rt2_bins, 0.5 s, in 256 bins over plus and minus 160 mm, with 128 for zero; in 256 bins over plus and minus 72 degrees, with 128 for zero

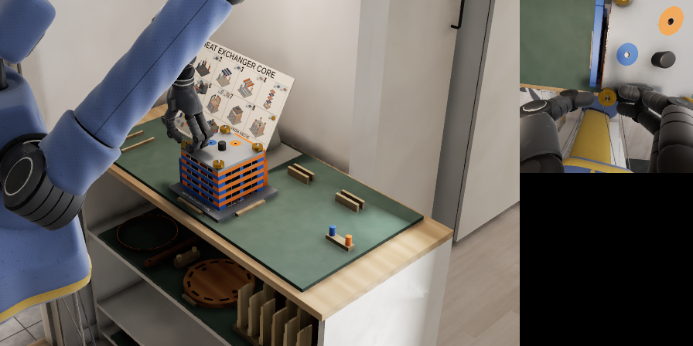R 534 140 161, 0 0 -100, 32 -95 0, 34, tips 0 -29 158, 15 27 160, -15 27 160. Camera -184 -1652 1247, 40 75 -52, 89 -46 0

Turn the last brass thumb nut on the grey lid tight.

0 128 128 128 128 128 223 199 128 128 128 128 128 128 128 128 128
